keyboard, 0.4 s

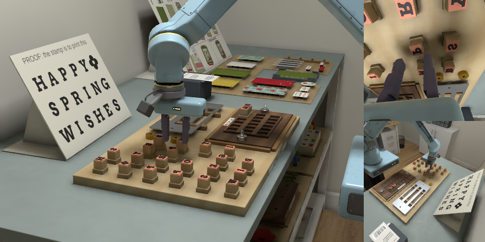R -21 391 1098, 0 100 1, -96 0 29, 32. Camera 1287, 1 31 95, 100 -2 0

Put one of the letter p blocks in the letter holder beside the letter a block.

> a3 f3 s4
